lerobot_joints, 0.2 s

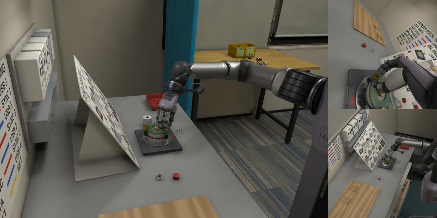R joints 112 111 75 108 -72 -60 -34, 389 -408 85, 10 6 -99, 88 45 11, 27, tips 13 19 104, 20 59 105, 5 59 105, -9 34 55. Torso joints 658. Base. Camera 872 263 546, -51 -74 -43, -83 56 4
{"j1.pos": 111.6, "j2.pos": 110.9, "j3.pos": 74.7, "j4.pos": 107.8, "j5.pos": -72.4, "j6.pos": -59.8, "j7.pos": -34.5, "grip.pos": 33, "thumb_x.pos": 12.8, "thumb_y.pos": 19.5, "thumb_z.pos": 104.4, "index_x.pos": 19.8, "index_y.pos": 59.0, "index_z.pos": 105.1, "middle_x.pos": 5.5, "middle_y.pos": 59.1, "middle_z.pos": 105.0, "ring_x.pos": -8.6, "ring_y.pos": 33.6, "ring_z.pos": 55.1, "t1.pos": 658.2, "forward.pos": 0.0, "left.pos": 0.0, "turn_left.pos": 0.0}

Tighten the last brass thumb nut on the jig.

{"j1.pos": 114.8, "j2.pos": 100.0, "j3.pos": 69.0, "j4.pos": 90.4, "j5.pos": -52.8, "j6.pos": -76.5, "j7.pos": -70.3, "grip.pos": 33, "thumb_x.pos": 12.6, "thumb_y.pos": 19.2, "thumb_z.pos": 104.3, "index_x.pos": 19.8, "index_y.pos": 58.9, "index_z.pos": 105.1, "middle_x.pos": 5.5, "middle_y.pos": 59.2, "middle_z.pos": 105.0, "ring_x.pos": -8.8, "ring_y.pos": 33.7, "ring_z.pos": 54.8, "t1.pos": 658.2, "forward.pos": 0.0, "left.pos": 0.0, "turn_left.pos": 0.0}
